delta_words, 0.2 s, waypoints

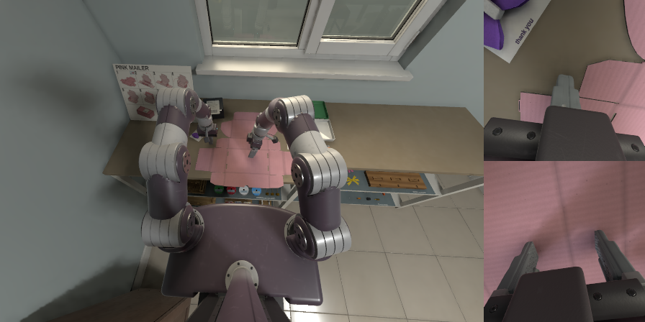R 52 739 493, -20 98 1, 5 0 100, 80. L -173 732 539, 0 100 1, 100 0 -5, 0. Base. Camera 757, 0 87 49, 100 0 0

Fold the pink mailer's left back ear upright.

R left 1 down 14 near 3 tipaway 0 open 1 L right 4 down 2 tipaway 0 B500500500
